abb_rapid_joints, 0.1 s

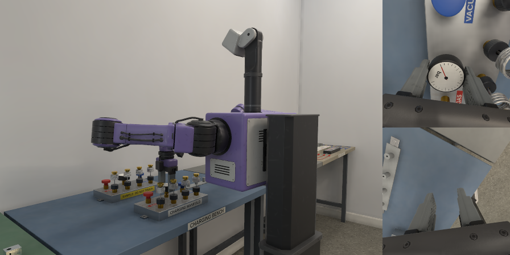R joints 135 88 58 128 57 123 45, 378 -344 181, 0 0 -100, -73 -68 0, 38. L joints 96 51 79 128 -61 -99 -165, 382 139 77, 0 0 -100, -100 4 0, 57. Torso joints 751. Base. Camera -563 855 405, 74 -67 -6, -67 -74 0
T_ROB_R: MoveAbsJ [135.1,87.6,57.8,127.5,56.7,123.2,44.6], vmax, fine, tool0;
T_ROB_R: g_MoveTo 38.2;
T_ROB_L: MoveAbsJ [95.8,51.2,78.6,127.8,-61.2,-99.1,-165.4], vmax, fine, tool0;
T_ROB_L: g_MoveTo 56.8;
Set_torso [751.1];
Set_base [0.0,0.0,0.0];

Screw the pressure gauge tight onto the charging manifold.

T_ROB_L: MoveAbsJ [95.5,51.2,78.9,127.7,-61.2,-99.3,-166.4], vmax, fine, tool0;
T_ROB_L: g_MoveTo 50.7;
Set_base [0.1,0.0,0.0];
